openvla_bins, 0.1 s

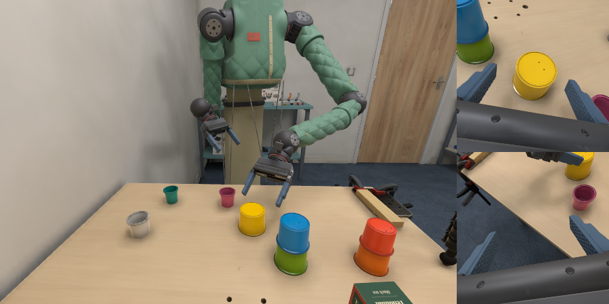R -1 -28 836, 57 77 -28, -69 27 -67, 101. L 97 131 613, -47 78 -42, -81 -18 56, 100. Camera 426, -2 -94 -35

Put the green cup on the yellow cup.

128 128 128 128 128 128 235 142 123 118 123 111 124 225
